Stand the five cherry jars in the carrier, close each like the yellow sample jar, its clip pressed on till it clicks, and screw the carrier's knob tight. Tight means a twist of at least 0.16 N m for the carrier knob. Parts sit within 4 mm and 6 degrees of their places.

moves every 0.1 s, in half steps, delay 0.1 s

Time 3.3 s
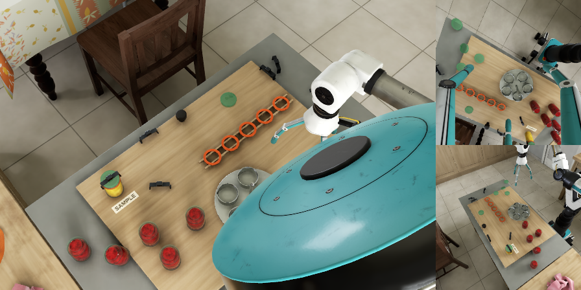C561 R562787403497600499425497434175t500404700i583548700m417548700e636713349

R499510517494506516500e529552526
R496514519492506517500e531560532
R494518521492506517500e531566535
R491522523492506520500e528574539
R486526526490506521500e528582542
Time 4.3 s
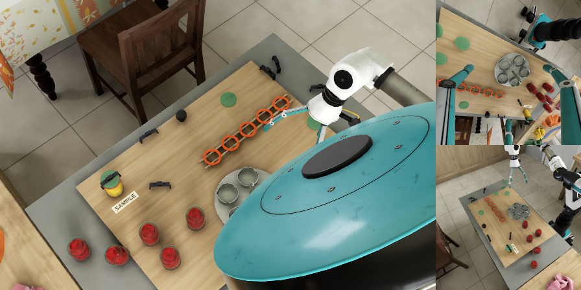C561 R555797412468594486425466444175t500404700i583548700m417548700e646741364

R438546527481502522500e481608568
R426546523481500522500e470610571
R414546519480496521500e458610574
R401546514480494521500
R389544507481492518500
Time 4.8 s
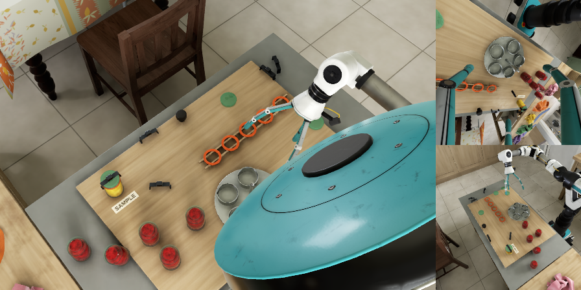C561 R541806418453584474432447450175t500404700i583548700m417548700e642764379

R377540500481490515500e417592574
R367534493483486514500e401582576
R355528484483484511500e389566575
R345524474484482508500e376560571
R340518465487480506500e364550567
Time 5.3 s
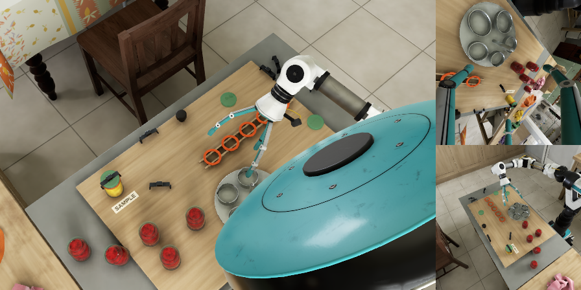C561 R514814416448574458443433453175t500404700i583548700m417548700e624783395

R337514458488480503500e357536560
R336508449491478501500e349526551
R336506442493478497500e341514544
R338502435497478495500e338502534
R342500430497478492500e335490524
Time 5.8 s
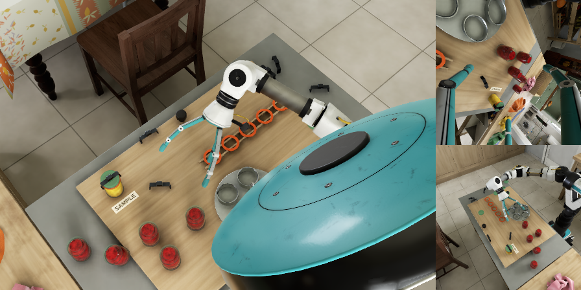C561 R480817407456570444451429450175t500404700i583548700m417548700e593790408

R346496425501478490500e335480512
R352496419505480489500e335470502
R357496415511480488500e339462490
R366496414514480488500e344454479
R376496415517482486500e349450469
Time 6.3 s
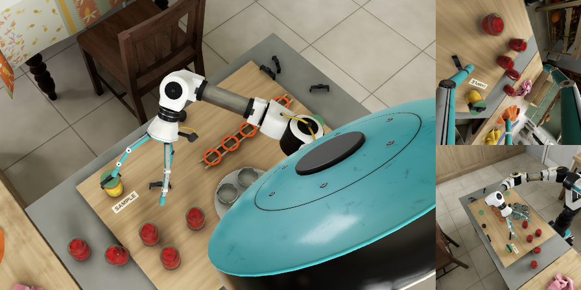C561 R450817391471574439454433441175t500404700i583548700m417548700e558786411

R384496416520482487500e355446460
R393496420524484486500e364442451
R399498425527486487500e370440443
R407496430528488488500e380440436
R417494433531488489500e393442430
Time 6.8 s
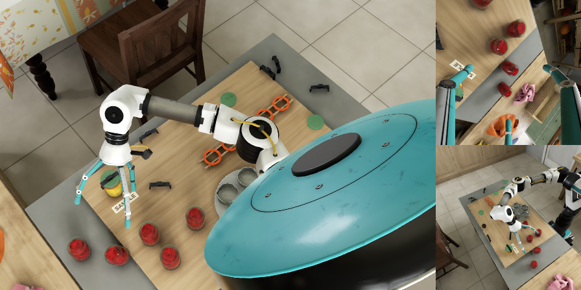C561 R428818376486584448456448427175t500404700i583548700m417548700e527774402

R424492437532488491500e402444426
R431490443533490492500e408446424
R438488447532490493500e417450423
R443486451531492496500e426454425
R448484455531494496500e434458424
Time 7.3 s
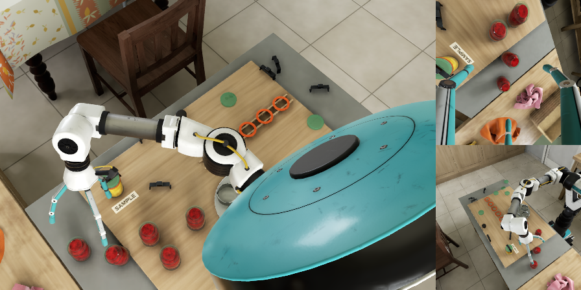C561 R413817366496594467460468414175t500404700i583548700m417548700e506762387

R455482458529494497500e444464427
R460482462528494498500e448464429
R465482466526496499500
R468482471523496499500
R473482475522496500500
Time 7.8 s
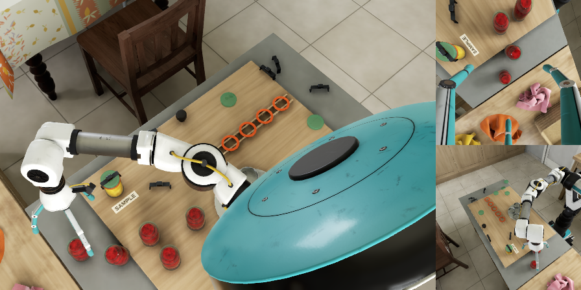C561 R404815359499599486463487408175t500404700i583548700m417548700e495754373

R477484477519498499500
R482484481517498501500
R486488483513498501500
R491490487510498501500
R494494492
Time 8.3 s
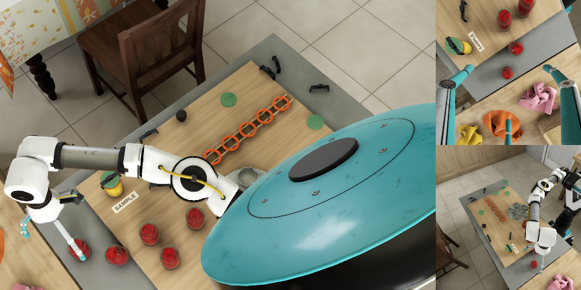C561 R400812357500600498465498406175t500404700i583548700m417548700e489750363

R497496492504500499500
hold
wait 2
R502498499
hold
R501496497
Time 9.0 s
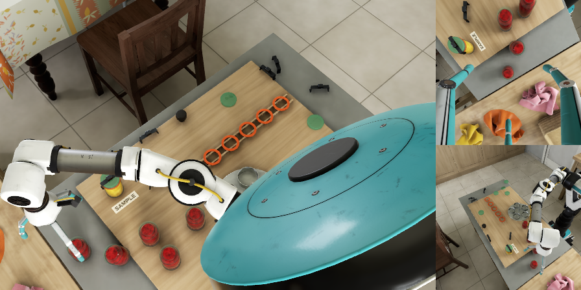C561 R399811356500600500465500406175t500404700i583548700m417548700e488749361

R502496496
hold
hold
R502498496
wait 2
R501512497t500504500i497498500m503498500
R501532497t500509500i492495500m508495500
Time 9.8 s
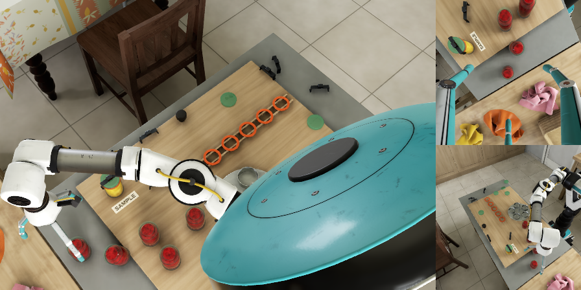C561 R399811356500600500465500406175t500404700i583548700m417548700e488749361

R501568497t500512500i490494500m510494500
R501598497t500511500i490495500m510495500
R501618497t500511500i490495500m510495500
R502622496t500511500i491495500m509495500
R502602496t500511500i491494500m509494500
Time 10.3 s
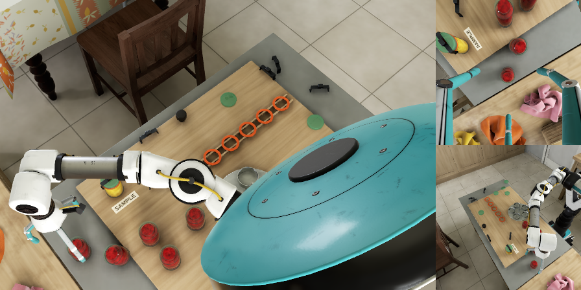C561 R399826356500600500465500406145t500421700i568540700m432540700e488756364

R502574496t500511500i491494500m509494500
R501540497t500511500i490494500m510494500
Rt500511500i490495500m510495500
Rt500511500i490495500m510495500
Rt500511500i490494500m510494500
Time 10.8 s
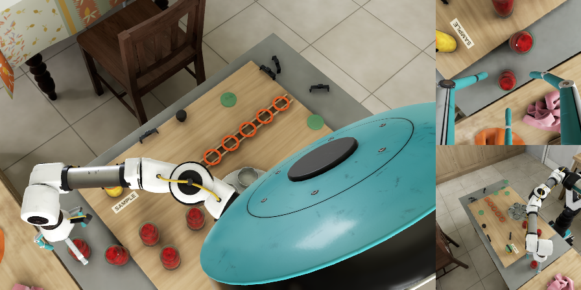C561 R399840356500600500465500406108t500440700i552530700m448530700e488763366

Rt500512500i490494500m510494500
Rt500503500i497498500m503498500
Rt500511498i487492498m513492498
Rt500503500i498499500m502499500
Rt500507499i492496499m508496499
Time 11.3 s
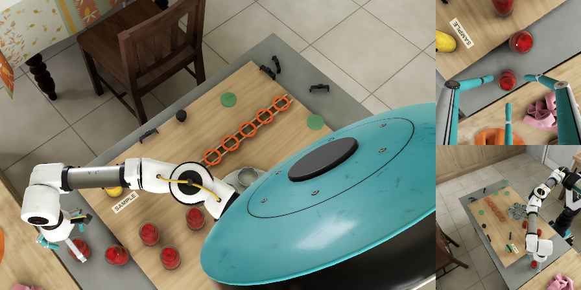C561 R399841356500600500465500406077t500455699i539522699m461522699e488763366

Rt500498501i502501501m498501501
hold
hold
R500508500
R500520500
R498534501
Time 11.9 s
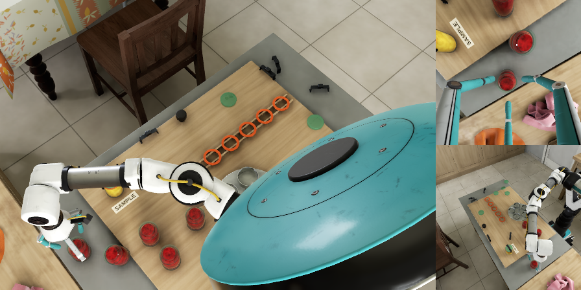C561 R399841356500600500465500406072t500458700i536521700m464521700e488763366

R498544501
R498542501
R500536500
R499522498
R501510497
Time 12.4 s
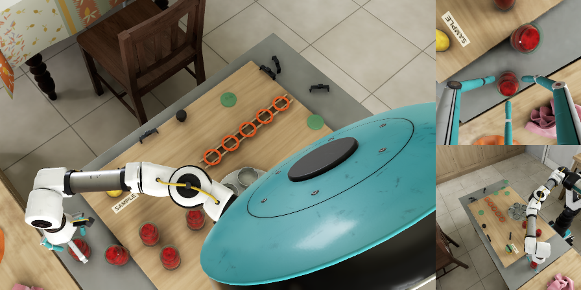C561 R399849357500600500465500406072t500457700i537521700m463521700e487768366

hold
hold
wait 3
Rt500505500i495497500m505497500
hold
Rt500505500i495497500m505497500
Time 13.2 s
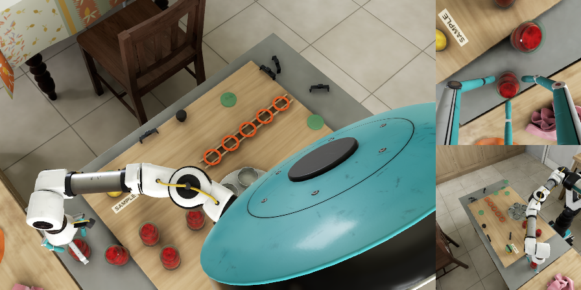C561 R399851356500600500465500406069t500459700i536520700m464520700e487769366

Rt500506500i495497500m505497500
Ri495497500m505497500
Rt500501500i495497500m505497500
Ri499500500m501500500
Rt500512497i487492496m513493496
Rt500523494i474485491m526485491
Rt500531491i464479486m535479486
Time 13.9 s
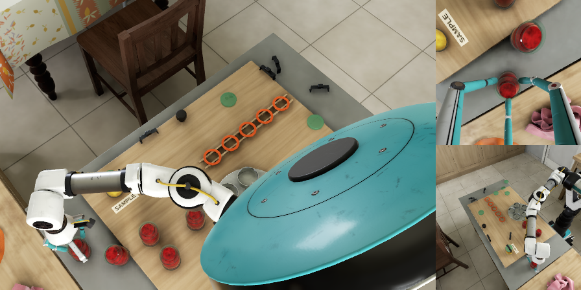C561 R399851357500600500465500406052t500466699i528516700m473516699e487769366

R501490497
R501476497t500528492i465478486
R503458512500498500500
R510442539500494500500
R525434570500490500500
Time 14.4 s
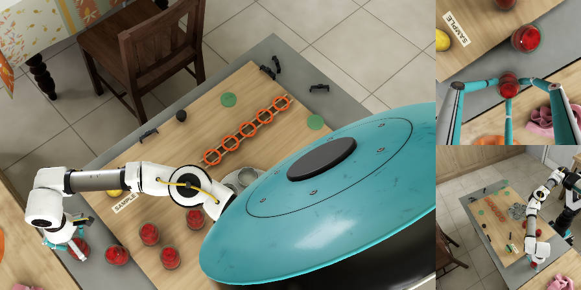C561 R399847358500600500465500406051t500467699i527517699m474516699e488767366

R550436592500486500500
R575442597500484500500e570458583
R595450595500482500500e588460595
R609458588500482500500e601460596
R617462581499482498500
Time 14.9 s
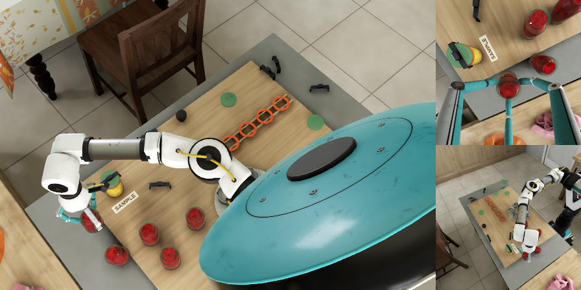C561 R411836376500600500475500403051t500467699i527517699m474516699e499759380

R622466575499482498500
R625470568499482498500
R629472563499482498500
R631476559499482498500
R633476555499482498500i466477486
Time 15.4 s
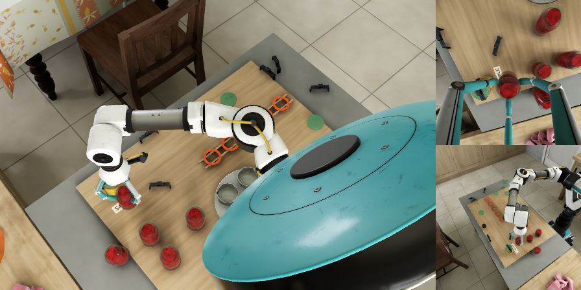C561 R437830392499600500488500401051t500468699i527517699m474516699e524753398

R635478551499482498500
R636480549501482497500
R637482546502482499500e634496531
R638484540502482499500e635498522
R638486537499482498500e638506516
